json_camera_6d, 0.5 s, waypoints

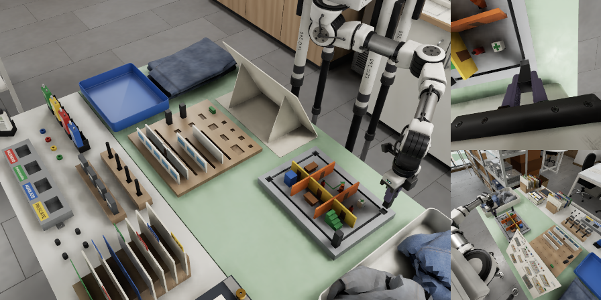R 507 141 1306, -1 70 72, 82 -40 40, 19. Base. Camera 1138, 0 -70 -71
{"arm": {"position": [0.507, 0.141, 1.306], "rotation": [-0.569, -0.594, 0.569, 0.823, -0.402, 0.403], "gripper": 0.019}, "base": [0.000, 0.000, 0.000]}

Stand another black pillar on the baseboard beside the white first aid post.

{"arm": {"position": [0.505, 0.154, 1.319], "rotation": [-0.576, -0.587, 0.569, 0.818, -0.412, 0.403], "gripper": 0.000}, "base": [0.000, 0.000, 0.000]}
